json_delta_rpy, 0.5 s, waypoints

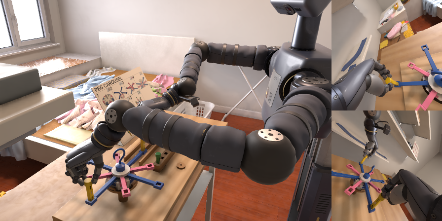R 555 169 1058, 37 29 -88, 69 55 47, 0, tips 13 40 123, 21 48 125, 4 50 125, -12 51 122, -28 53 109. L 631 422 1044, 1 0 -100, -99 -14 -1, 14, tips 15 -31 124, 24 -59 126, 6 -61 125, -10 -43 56, -22 -42 51. Base. Camera 328 914 1486, 17 -89 -41, -98 -19 0

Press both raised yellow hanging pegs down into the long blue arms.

{"right": {"position": {"x": -0.9, "y": -1.1, "z": -33.0}, "thumb": {"thumb_x": 1.3, "thumb_y": 9.4, "thumb_z": -3.0}, "index": {"index_x": 0.5, "index_y": -0.8, "index_z": -1.2}, "middle": {"middle_x": 0.0, "middle_y": -2.5, "middle_z": -0.8}, "ring": {"ring_x": 0.0, "ring_y": 0.8, "ring_z": 0.0}, "little": {"little_x": 0.1, "little_y": -0.1, "little_z": 0.0}}, "left": {"position": {"x": -0.1, "y": -0.2, "z": -31.1}, "rotation": {"roll": 0.0, "pitch": 0.1, "yaw": 0.0}, "grip": 0.00, "thumb": {"thumb_x": 1.0, "thumb_y": -12.9, "thumb_z": -3.9}, "index": {"index_x": -1.3, "index_y": 6.3, "index_z": -2.1}, "middle": {"middle_x": -0.3, "middle_y": 6.8, "middle_z": -2.8}, "ring": {"ring_x": -0.5, "ring_y": 0.4, "ring_z": -0.4}, "little": {"little_x": 0.4, "little_y": 0.0, "little_z": -0.1}}, "base": {"forward": -0.1, "left": 0.0, "turn_left": 0.0}}
